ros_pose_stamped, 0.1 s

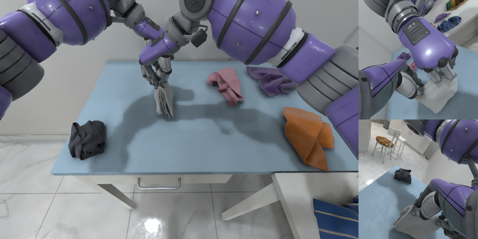R 532 62 979, 0 0 -100, 4 100 0, 2, tips 15 33 125, 21 50 125, 8 51 126, -12 48 122. L 619 58 980, 0 0 -100, 4 100 0, 1, tips 16 -36 125, 23 -52 126, 1 -51 125, -13 -47 122. Base. Head 0 52. Camera 175 -1 1263, 62 0 -78, 0 -100 0
right_pose: {position: {x: 0.5321, y: 0.0620, z: 0.9792}, orientation: {x: -0.020, y: -1.000, z: -0.001, w: 0.000}}
right_gripper: {position: 0.0020}
right_thumb: {thumb_x: 0.0146, thumb_y: 0.0332, thumb_z: 0.1248}
right_index: {index_x: 0.0210, index_y: 0.0497, index_z: 0.1254}
right_middle: {middle_x: 0.0077, middle_y: 0.0508, middle_z: 0.1261}
right_ring: {ring_x: -0.0123, ring_y: 0.0482, ring_z: 0.1223}
left_pose: {position: {x: 0.6194, y: 0.0578, z: 0.9801}, orientation: {x: 0.022, y: 1.000, z: 0.001, w: 0.002}}
left_gripper: {position: 0.0006}
left_thumb: {thumb_x: 0.0160, thumb_y: -0.0358, thumb_z: 0.1250}
left_index: {index_x: 0.0226, index_y: -0.0519, index_z: 0.1262}
left_middle: {middle_x: 0.0013, middle_y: -0.0509, middle_z: 0.1251}
left_ring: {ring_x: -0.0128, ring_y: -0.0472, ring_z: 0.1220}
base: {forward: 0.0000, left: 0.0000, turn_left: 0.000}
head: {pan: -0.002, tilt: 0.902}

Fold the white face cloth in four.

right_pose: {position: {x: 0.5114, y: 0.0806, z: 0.9917}, orientation: {x: -0.017, y: -1.000, z: -0.001, w: 0.001}}
right_gripper: {position: 0.0000}
right_thumb: {thumb_x: 0.0188, thumb_y: 0.0675, thumb_z: 0.1089}
right_index: {index_x: 0.0187, index_y: 0.0287, index_z: 0.1153}
right_middle: {middle_x: 0.0052, middle_y: 0.0391, middle_z: 0.1197}
right_ring: {ring_x: -0.0121, ring_y: 0.0471, ring_z: 0.1217}
left_pose: {position: {x: 0.5977, y: 0.0779, z: 0.9926}, orientation: {x: 0.018, y: 1.000, z: 0.001, w: 0.002}}
left_gripper: {position: 0.0000}
left_thumb: {thumb_x: 0.0196, thumb_y: -0.0714, thumb_z: 0.1079}
left_index: {index_x: 0.0185, index_y: -0.0301, index_z: 0.1162}
left_middle: {middle_x: 0.0043, middle_y: -0.0408, middle_z: 0.1196}
left_ring: {ring_x: -0.0128, ring_y: -0.0475, ring_z: 0.1220}
base: {forward: 0.0000, left: 0.0002, turn_left: 0.000}
head: {pan: -0.002, tilt: 0.901}
